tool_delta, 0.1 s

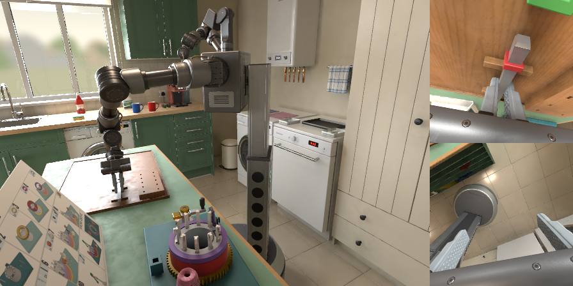R -186 135 1601, 0 100 0, -26 0 97, 110. L -396 457 866, 20 82 -54, 94 0 35, 11. Base. Camera 482, -1 31 95, 100 4 0

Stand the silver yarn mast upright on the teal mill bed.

R500500500 L487511474500500500489 B500500500
